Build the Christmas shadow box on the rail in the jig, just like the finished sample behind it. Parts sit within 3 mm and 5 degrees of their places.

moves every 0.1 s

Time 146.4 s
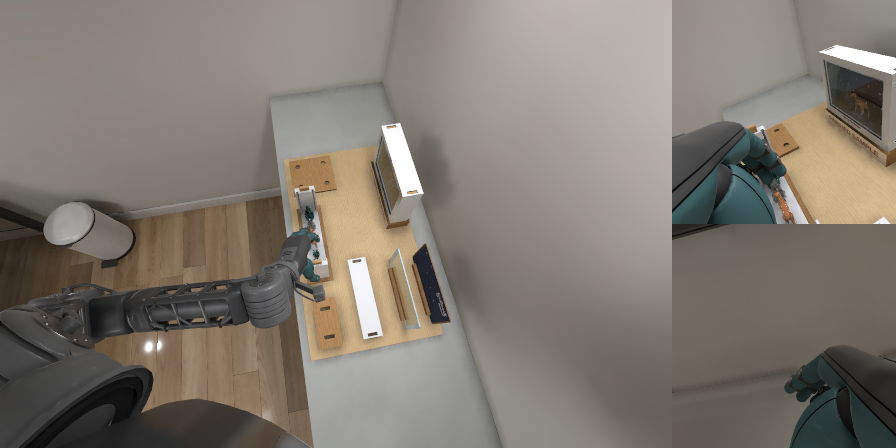C569 R569431238551464579482407469096t515488623i521606624m504606625r487607622e578546247 L484669294530595504506502400081t515499624i521404626m504402625r488402622e381633259 E529568

L528508495502519504500t500486500i500511500m500512500r500511500
L528507495503519504500t500486500i500511500m500512500r500511500
L528507495503519503500t500487500i500511500m500512500r500511500e515504517
L528507495502519503500t500490500i500511500m500512500r500512500
L527507495502519504500t500493500i500512500m500512500r500512500
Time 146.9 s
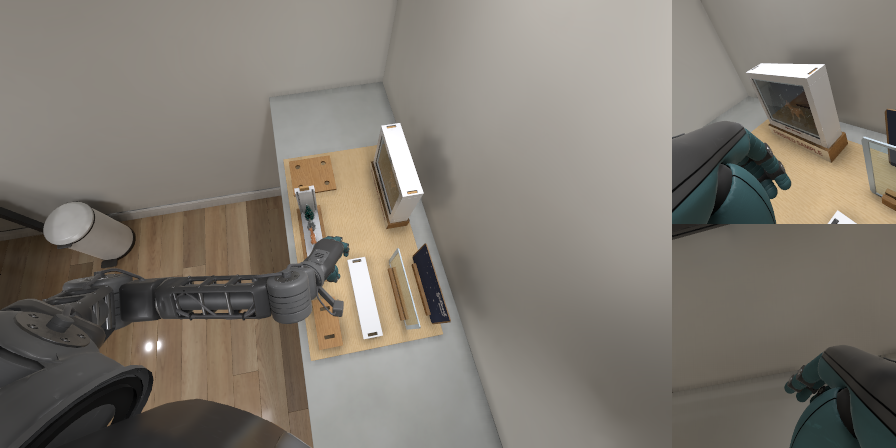C569 R569431238551464579482407469096t515488623i521606624m504606625r487607622e578546247 L499673291523597499472506404044t515480624i521421626m504421626r488419622e390636267 E529568

L528507494502519504500t500499499i500503499m500502499r500508500
L528507495502519503500t501484496i500510498m500505499r500507500
L528507495502519503500t500496499i500504499m500502499
L528508494502519504500t502482495i500513497m500508498
L528508494502519504500t499507502i500499501m500503501
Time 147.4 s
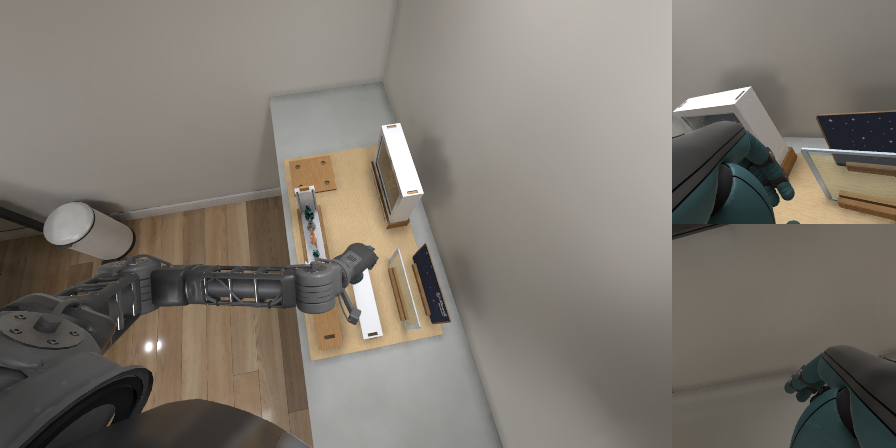C569 R569431238551464579482407469096t515488623i521606624m504606625r487607622e578546247 L515678288514599496437506423019t516467622i521435624m504431624r488431622e401638275 E529568

L528507495502519503500t500495499i500503500m500502500
L528507495502519503500t499511503i500494502m500499501e524497518
L528507494502519504500i500497501e526496519
L528507494502519504500m500499501
L528507494502519503500
